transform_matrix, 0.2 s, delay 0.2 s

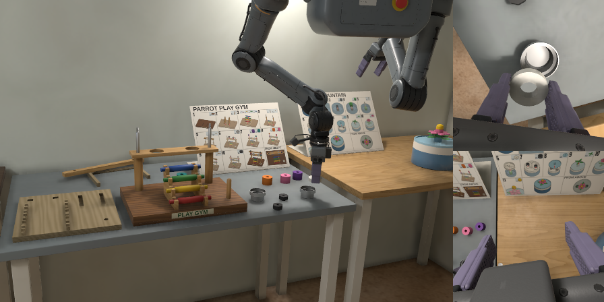R 408 -257 435, 47 17 -87, 34 -94 0, 94. L 174 31 84, 1 0 -100, 94 -34 1, 47. Base. Camera -1279 653 615, 94 -19 -28, -19 -98 3
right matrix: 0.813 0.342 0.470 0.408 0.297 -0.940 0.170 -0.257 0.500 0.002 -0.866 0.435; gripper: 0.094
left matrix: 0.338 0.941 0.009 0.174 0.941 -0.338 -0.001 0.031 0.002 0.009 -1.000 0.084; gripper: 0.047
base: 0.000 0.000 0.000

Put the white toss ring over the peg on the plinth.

right matrix: 0.814 0.342 0.470 0.408 0.297 -0.940 0.169 -0.257 0.500 0.002 -0.866 0.435
left matrix: 0.337 0.941 0.007 0.179 0.941 -0.337 0.002 0.122 0.004 0.006 -1.000 0.128; gripper: 0.037
